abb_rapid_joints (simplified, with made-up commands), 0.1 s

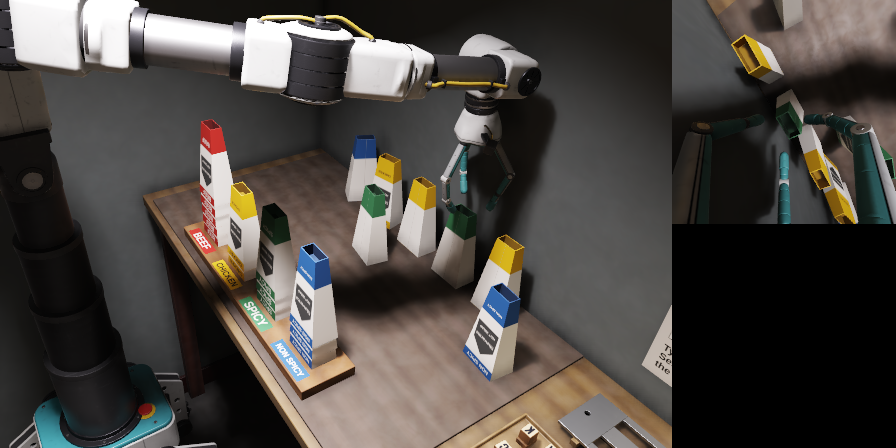R joints 82 34 -93 30 -87 75 56, 734 -384 998, 8 0 -100, -50 87 -4, 69, tips 0 -41 200, 35 21 200, -35 21 200. Torso joints 513. Base. Camera -37 -1039 1616, 46 67 -58, 84 -55 3
MoveAbsJ [81.6,34.0,-92.9,30.5,-87.0,75.1,56.4], v10, fine, tool0;
g_MoveTo 69.2;
Set_thumb [0.0,-40.8,199.6];
Set_index [35.5,20.7,199.6];
Set_middle [-35.5,20.6,199.5];
Set_torso [512.7];
Set_base [0.0,0.0,0.0];

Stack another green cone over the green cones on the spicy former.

MoveAbsJ [79.1,32.5,-92.6,27.7,-86.7,72.8,55.1], v150, fine, tool0;
g_MoveTo 57.8;
Set_thumb [0.0,-31.8,199.6];
Set_index [28.5,16.7,199.6];
Set_middle [-28.5,16.6,199.5];
Set_base [0.0,0.1,0.0];
